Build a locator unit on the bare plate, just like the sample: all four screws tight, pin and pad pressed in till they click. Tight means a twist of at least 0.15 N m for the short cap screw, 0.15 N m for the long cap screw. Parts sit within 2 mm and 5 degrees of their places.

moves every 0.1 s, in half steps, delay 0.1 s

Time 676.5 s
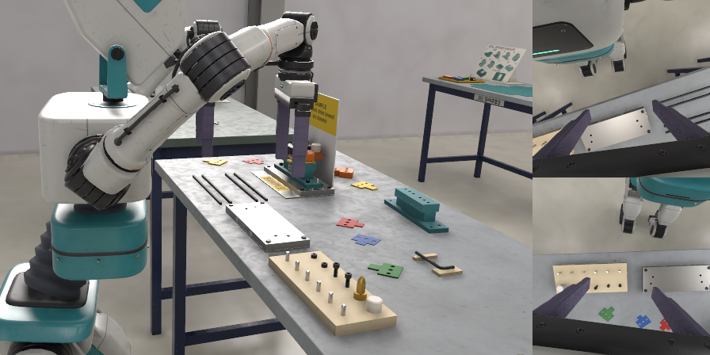C516 R516583549500600500480500598128e483528482 L468591610500600500480500598128e443537680

hold
R500496500 L500496500
R500484500e500484500 L500484500e500484500
R500468500e500466500 L500468500e500466500
R500456500e500458500 L500454500e500456500
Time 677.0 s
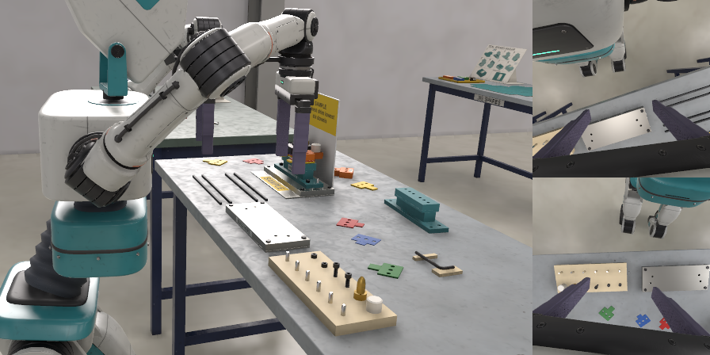C516 R516579549500600500480500598128e483524482 L468587610500600500480500598128e442534680

R500448500e499456502 L500448500e499456497
R500452500e499458502 L500454500e501458498
R500458500e500460500 L500460500e500460500
R500462500e500460500 L500460500e500460500
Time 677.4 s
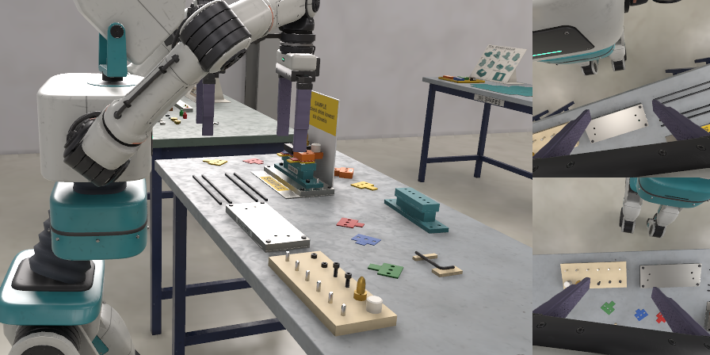C516 R516568549500600500480500598128e483514483 L468576610500600500480500598128e442524680

R500462500e500460500 L500462500e500460500
R500462500e500460500 L500462500e500460500
R500466500e501462498 L500466500e502462501
R500476500e502466496 L500476500e501468503
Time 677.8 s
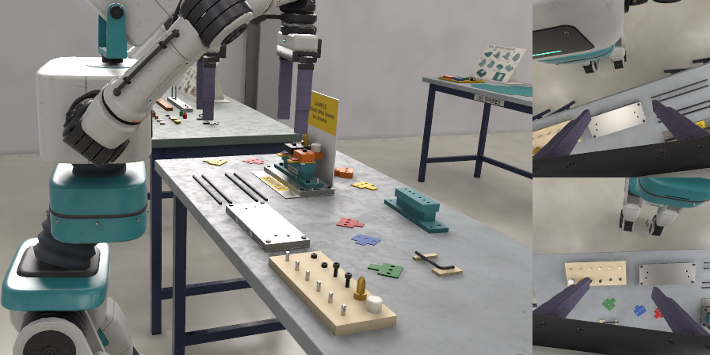C516 R516560549500600500480500598128e483505482 L468568610500600500480500598128e442515680

hold
hold
hold
hold
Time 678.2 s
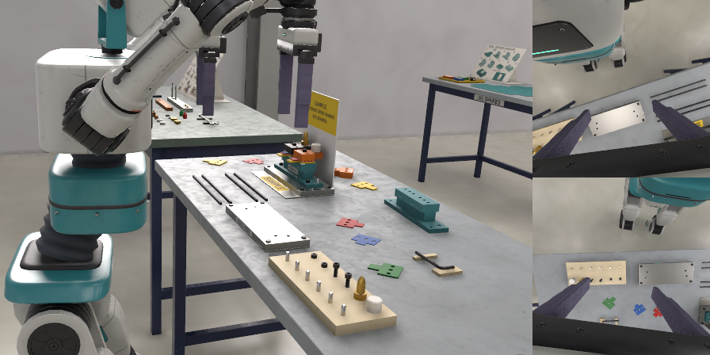C516 R516559549500600500480500598128e483503482 L468567610500600500480500598128e443513680

hold
hold
Le514514502
Le530528503
Le532534502
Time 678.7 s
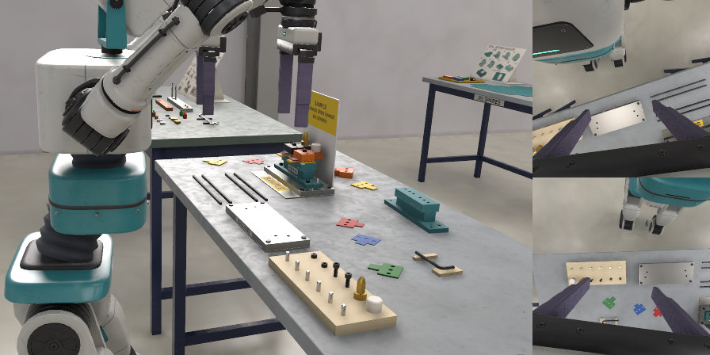C516 R516559549500600500480500598128e483503482 L468567610500600500480500598128e446516680

Le531534499
R497508488 L507508490500500500460e535528492
R490524465 L525524470500498500460
R484544438 L541544448500496500460
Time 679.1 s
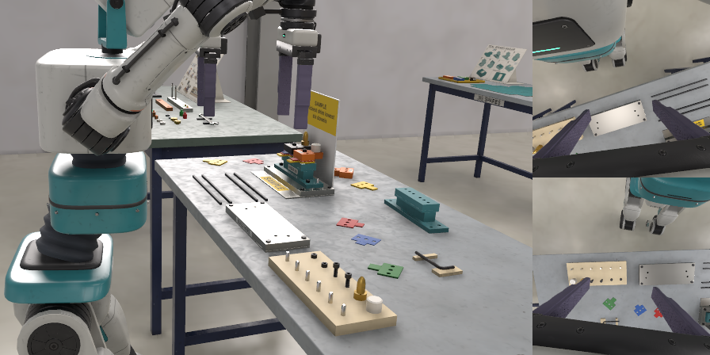C516 R515561545500600500480500598128e482505478 L470569607500600500479500598128e454522678

R481558417 L554558430500496500500
R478566404e470548407 L562566423500496500500
R475568401e461554407 L565568420498494499460
R474566402e459566411 L566568418499492497460
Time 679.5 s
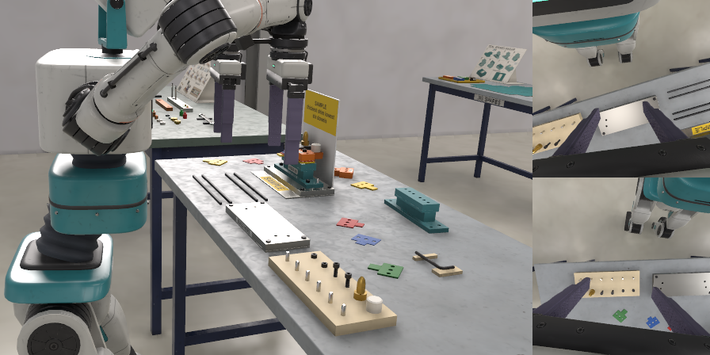C516 R510576525500600501480500598128e476515458 L483583591499600500475499597088e468526663

R474568402e457576417 L566568418499492497460
R477568401e450584422 L566570418499494497460
R476568403e444592430 L567570421499492497460
R475564410 L567568421499492497476
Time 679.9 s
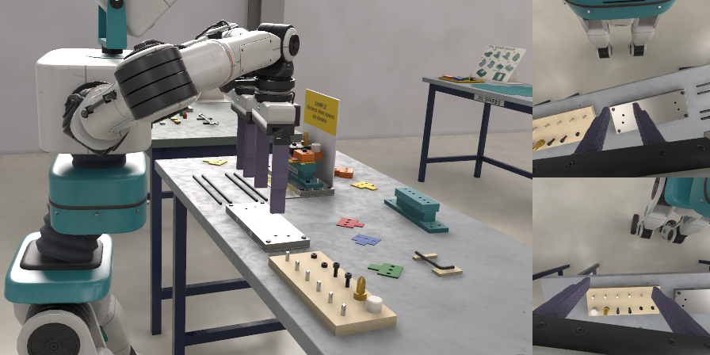C516 R504591503500600501480499598128e464535440 L497599573499600501470499595029e478532645

R479556420 L568568419497494497500e531548413
R484546433 L567570421497494497500
R488534449 L564572423499494497500
R492522465 L557572434499494497500
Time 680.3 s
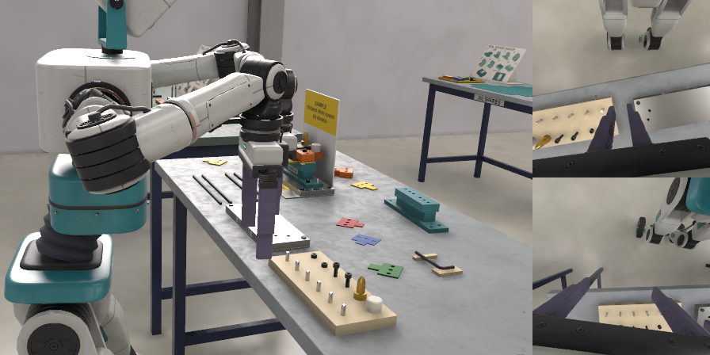C516 R500602488500600501480499598128e452553433 L511615555499600501465499594025e484543624

R497510483 L543570449
L528564469
L514554489
L505538498
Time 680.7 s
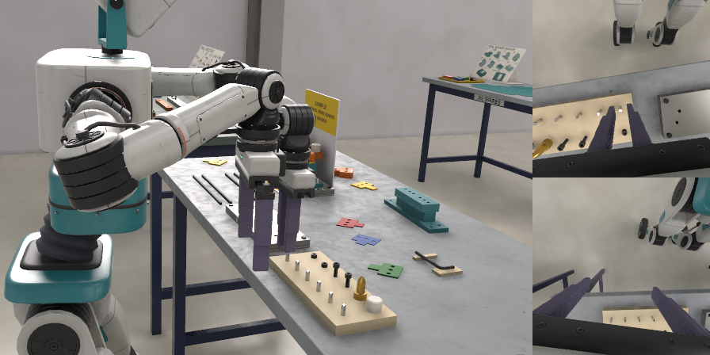C516 R500603486500600500480500598128e451555432 L517629547499600500464499593025e484552613

L502518501
L502502501498498499475
hold
L500500500500500500500
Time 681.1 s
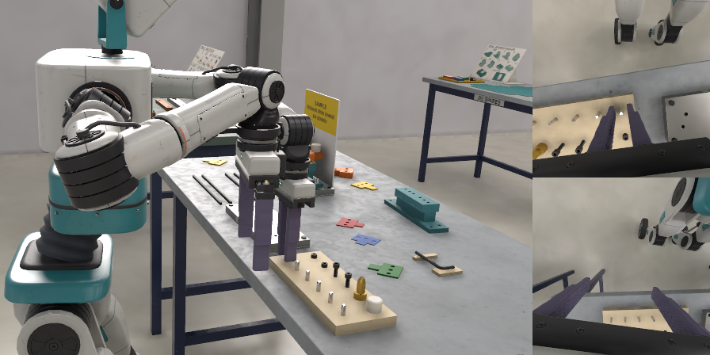C516 R500603486500600500480500598128e451555432 L518631547500600500463500593025e484553614

hold
hold
hold
hold
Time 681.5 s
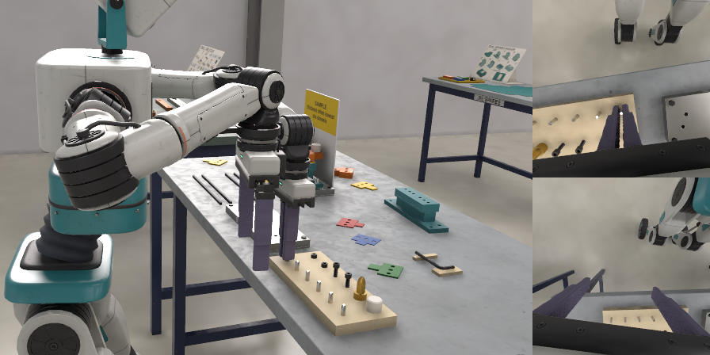C516 R500603486500600500480500598128e451555432 L518631547500600500463500593007e484553614

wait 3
L499464502
L497434512
L489444557
L478470600
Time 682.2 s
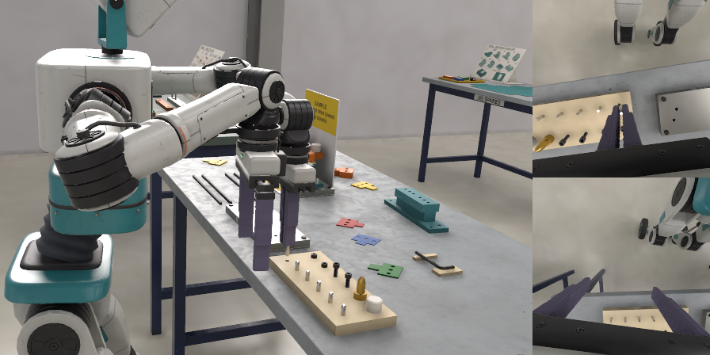C516 R500603486500600500480500598128e451555432 L516621553501600500463500593007e484547620

R499500502 L474486624
L472496628
L472500628
L471502630
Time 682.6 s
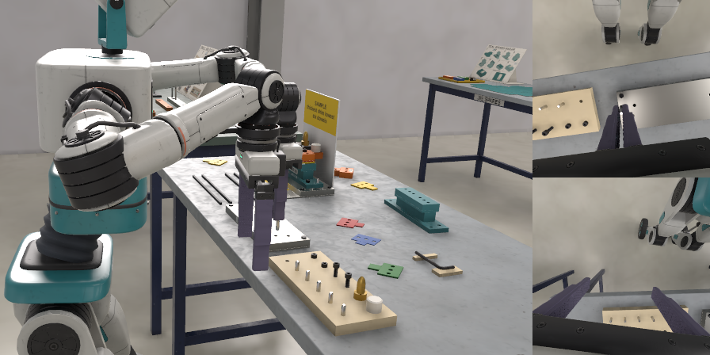C516 R500603486500600500480500598128e451555432 L511619580501600499463501593007e480545649

L473502631
L472502628e438492606
L472502628
L473502626
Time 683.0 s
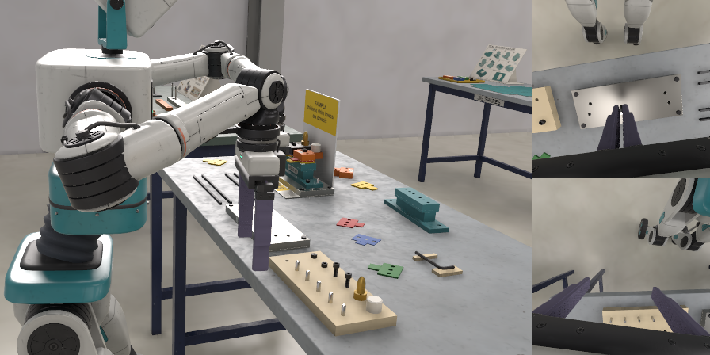C516 R500603486500600500480500598128e451556432 L505619609501600499463501593007e467544674

L474504614
L478508596
L484518568
L492524541
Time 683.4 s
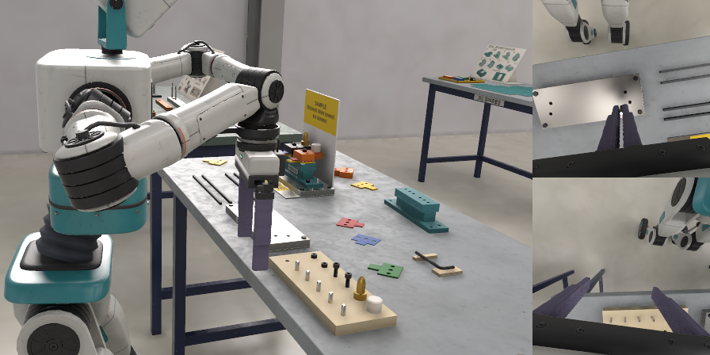C516 R500603486500600500480500598128e451555432 L501621630500600499463501593007e453547688

L496518518
hold
L500500500
hold
hold
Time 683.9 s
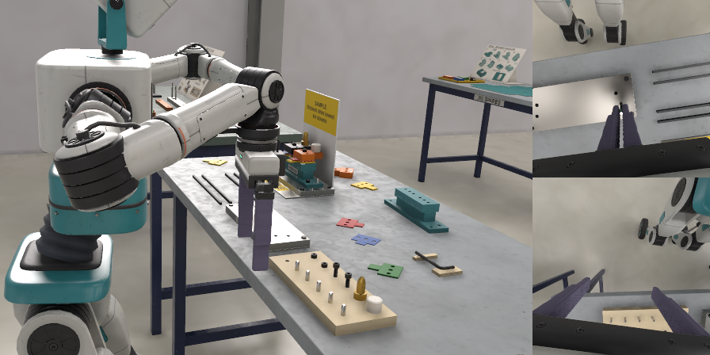C516 R500603486500600500480500598128e451555432 L500624632500600500463500593007e451548689

L499508497
L495514496
L495516498
L498514499
L500510500
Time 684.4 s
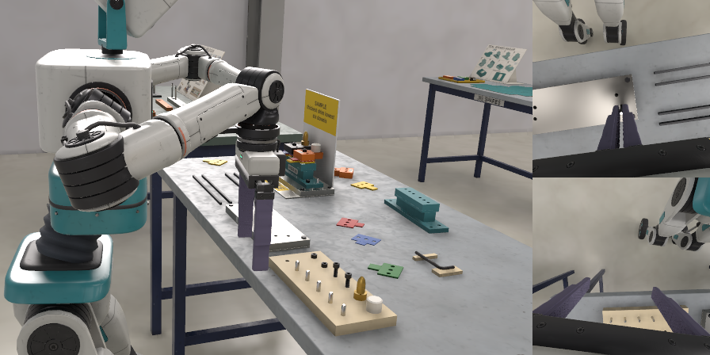C516 R500603486500600500480500598128e451555432 L500626632500600500463500593007e452549689

hold
hold
hold
R514510528500504500460 L500512500
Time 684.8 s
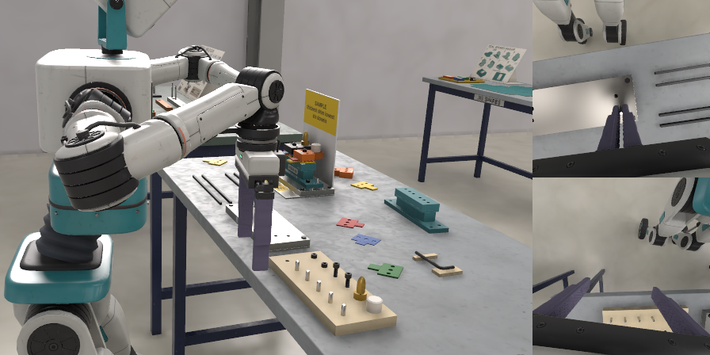C516 R500603486500600500480500598128e451555432 L500627632500600500463500593007e452549689

R529522562500508500460 L500522500500500500510
R540530586500514500460e578432536 L502518501
R546536602501520498500e596432555
R548540612503524499460
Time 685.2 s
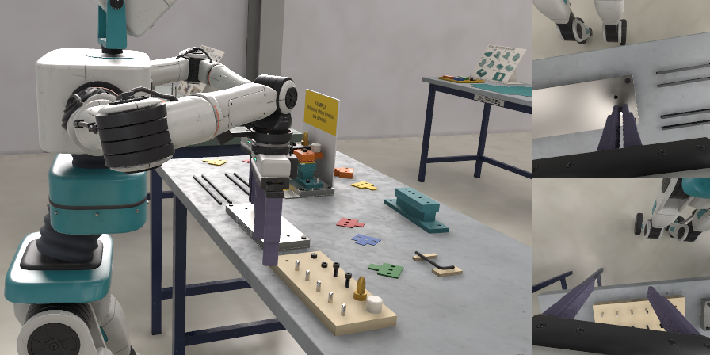C516 R508609504500600499490501600088e468540441 L500630632499600500463500593007e452550688

R550538613503526499460 L500498500
R549540610503524499460 L499472502
R545544604503522497475 L494444504
R537550587503518497500e562496581 L469432519e461468522
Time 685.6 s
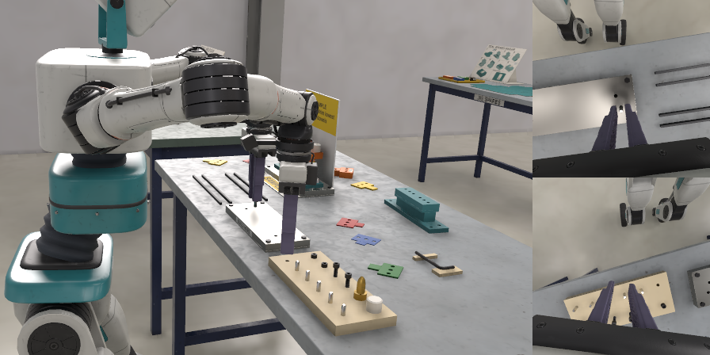C516 R518619527499600499509501600024e490533461 L499624632500600500463500593017e451548689

R528556563503512499500 L444430536e436472534
R514552533 L428436546500500500500e418482540
R504544511 L426446547
R500528500 L432454544
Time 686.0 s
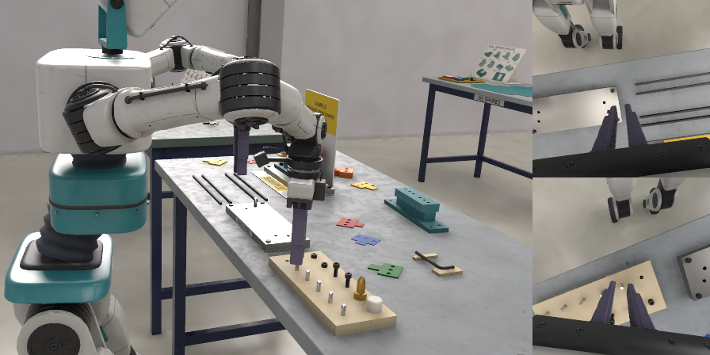C516 R522630536499600500514501599024e497536471 L485610642501600500463500593017e434544697

R500510500501502498476 L441462539
L453472531
L466480522
L483490512
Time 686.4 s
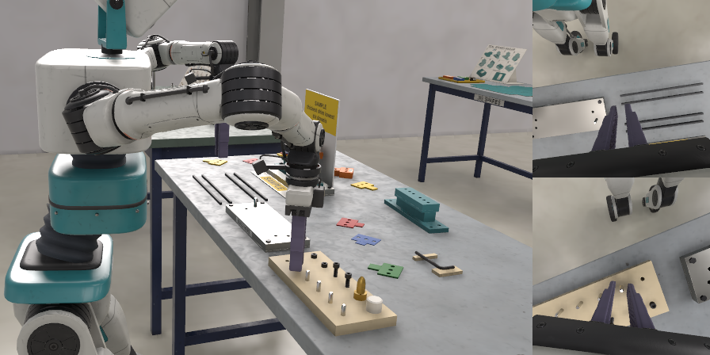C516 R522631536500600500515500599016e497536471 L474603649501600500463500593017e421545701

hold
L500500500
hold
hold
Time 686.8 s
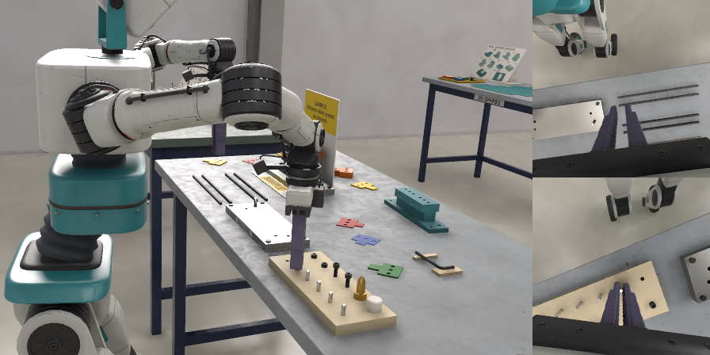C516 R522631536500600500515500599007e497536471 L474603649500600500463500593017e420545701

hold
R501470498
R500444504500498500500
R497446540500488500500
R496462582500476500500e526476569
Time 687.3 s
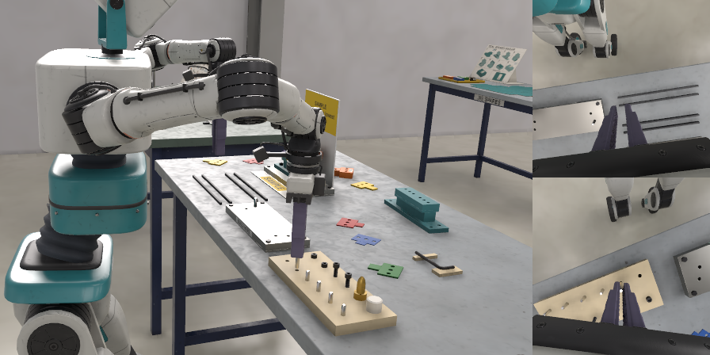C516 R522622540500600501511499599007e497533472 L474603649500600500463500593017e421545701

R496480606498466499500e535482593
R495492612500462500500e532496598
R491500610502460501500e526504598
R493500607503460499500
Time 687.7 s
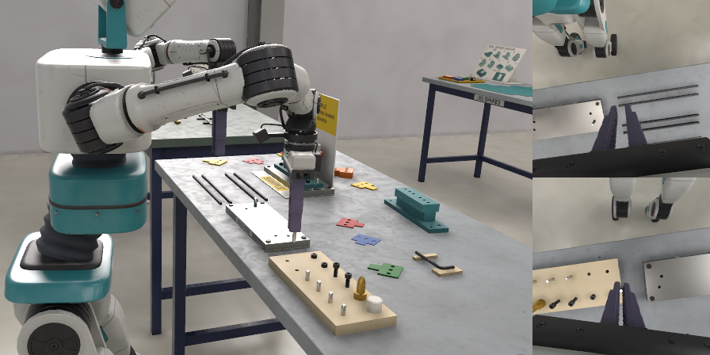C516 R521620564500600499482501598007e504531494 L474603649500600500463500593017e421545701

R494502594503468499500
R497508578503478499500
R497518554501486498500
R499522530501492498500
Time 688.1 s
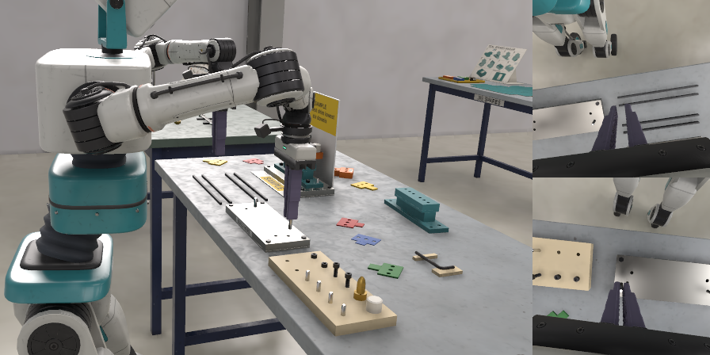C516 R520622581500600499464501593007e506534510 L474603649500600500463500593017e421545701

R500514513
hold
hold
R498508499
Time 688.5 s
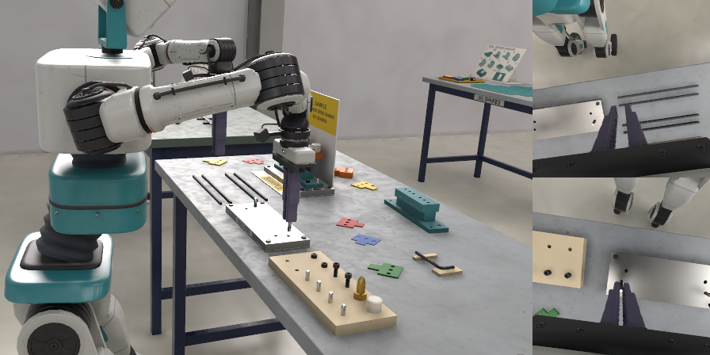C516 R520623583501600500463500593007e506536511 L474603649500600500463500593017e421545701

R496516500
R496518500
R500514500
R501508498
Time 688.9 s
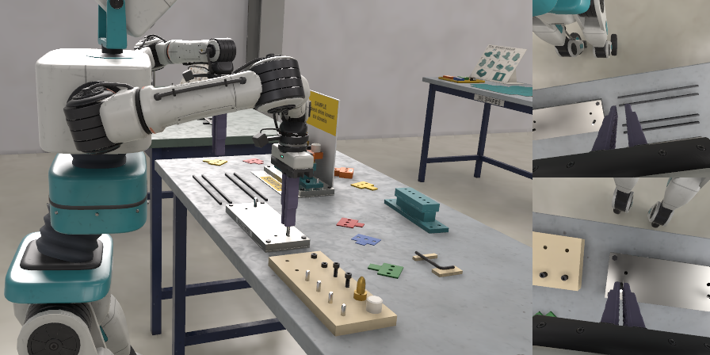C516 R519626583501600500463500593007e507537512 L474603649500600500463500593017e421545701

R501508498
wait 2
R501496498 L500500500
R501486498
R500486500
